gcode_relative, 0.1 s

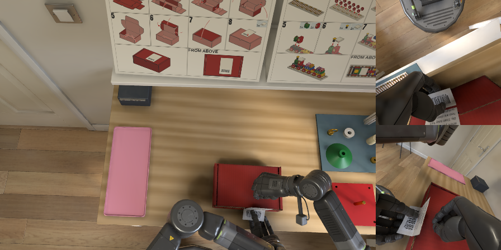R 483 -125 87, -13 2 -99, 3 100 2, 0, tips 15 45 123, 21 55 126, 4 47 123, -12 50 121, -28 53 109. L 419 -118 40, 86 38 -34, 31 14 94, 13, tips 15 -34 124, 21 -61 125, 4 -63 125, -13 -62 122, -27 -65 109. Base. Camera 309 81 1163, 32 8 -94, 23 -97 -1

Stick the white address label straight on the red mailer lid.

T1 G91 G1 X5.5 Y4.7 Z6.7 A0.0 B0.0 C0.0 S0.6
T2 G91 G1 X-0.3 Y-0.3 Z0.1 A0.0 B0.0 C0.0 S15.2
